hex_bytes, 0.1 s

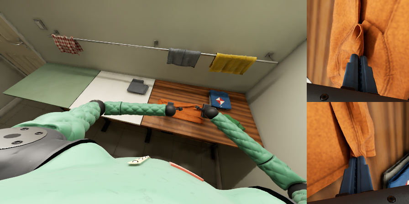R 439 792 491, 15 77 62, 18 -64 75, 1. L 147 787 510, 15 77 62, -18 64 -75, 3. Base. Camera 826, 0 81 59, 100 0 0

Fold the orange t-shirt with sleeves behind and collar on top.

8007E77F2800800800FFF800807802800800800FFF800800800
